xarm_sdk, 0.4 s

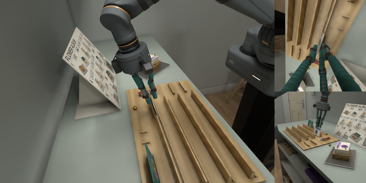R 512 38 88, -25 2 -97, 50 86 -11, 21. Camera 606 514 461, -9 -81 -58, -98 17 -9
arm.set_servo_cartesian([511.8, 38.3, 88.4, -173.4, -12.9, 148.1])
arm.set_gripper_position(142)

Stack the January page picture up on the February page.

arm.set_servo_cartesian([507.7, 38.5, 80.4, -173.9, -12.4, 148.2])
arm.set_gripper_position(131)
